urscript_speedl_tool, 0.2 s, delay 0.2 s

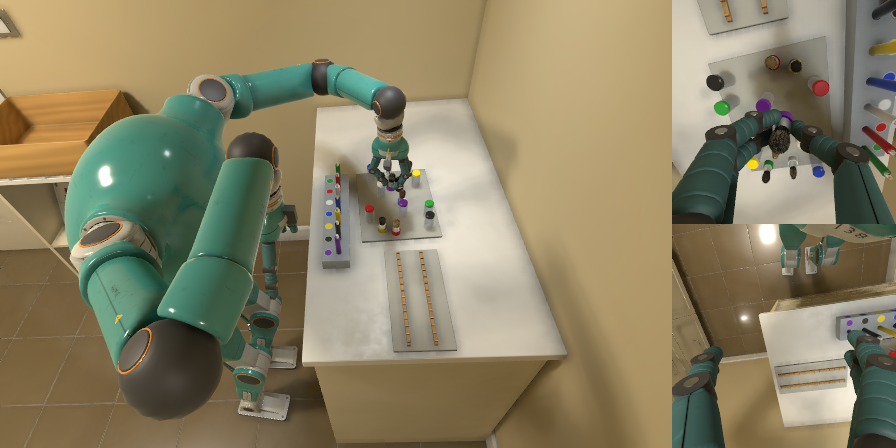R -147 592 450, 0 100 0, 10 0 100, 126, tips 0 -75 146, 12 74 147, -12 74 147. L 91 731 787, 4 100 0, -97 4 22, 9, tips 0 14 145, 12 -11 147, -12 -13 146. Base. Camera 1670, -6 75 66, 100 7 0

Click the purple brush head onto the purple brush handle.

speedl(in_tool([0.000, 0.000, 0.000, 0.00, 0.00, 0.00]), a=5) # right
rq_move(0) # right
set_thumb([0.000, 0.000, 0.000]) # right
set_index([0.000, 0.000, 0.000]) # right
set_middle([0.000, 0.000, 0.000]) # right
speedl(in_tool([0.256, 0.104, -0.061, 0.06, 0.03, 0.67]), a=5) # left
rq_move(255) # left
set_thumb([0.000, 0.000, 0.000]) # left
set_index([0.000, 0.000, 0.000]) # left
set_middle([0.000, 0.000, 0.000]) # left
set_base([0.000, 0.000, 0.00])
